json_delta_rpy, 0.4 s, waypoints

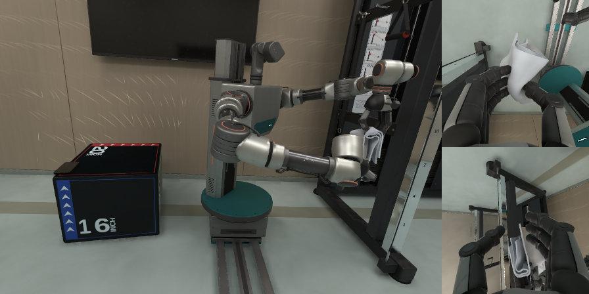R 585 -201 632, 15 80 -57, -98 19 0, 36, tips 0 -28 145, 23 26 146, 0 26 146, -23 26 146. L 594 -14 768, 0 0 -100, -83 -56 0, 16, tips 0 16 145, 23 -15 147, 0 -17 147, -23 -15 147. Base. Camera 599 -1109 944, -53 80 -29, 82 57 6

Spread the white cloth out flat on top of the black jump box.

{"right": {"position": {"x": -0.3, "y": -0.2, "z": 0.5}, "rotation": {"roll": 0.0, "pitch": -0.1, "yaw": -0.1}, "grip": 0.29, "thumb": {"thumb_x": 0.0, "thumb_y": -0.3, "thumb_z": 0.1}, "index": {"index_x": 0.0, "index_y": 0.4, "index_z": 0.1}, "middle": {"middle_x": 0.0, "middle_y": 0.4, "middle_z": 0.1}, "ring": {"ring_x": 0.0, "ring_y": 0.4, "ring_z": 0.1}}, "left": {"position": {"x": -0.5, "y": -0.2, "z": 0.9}, "grip": 0.10, "thumb": {"thumb_x": 0.0, "thumb_y": -2.3, "thumb_z": 0.0}, "index": {"index_x": 0.0, "index_y": 1.2, "index_z": -1.1}, "middle": {"middle_x": 0.0, "middle_y": 1.6, "middle_z": -1.1}, "ring": {"ring_x": 0.0, "ring_y": 0.4, "ring_z": -0.1}}, "base": {"forward": 1.9, "left": -1.5, "turn_left": 9.3}}
